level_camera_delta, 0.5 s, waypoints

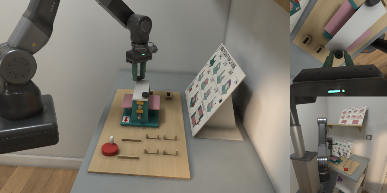R -14 449 1118, -1 100 0, -71 -1 -71, 33. Base. Camera 600, 1 44 90, 100 -3 0

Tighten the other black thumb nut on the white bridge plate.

R500500499501381500500 B500500500
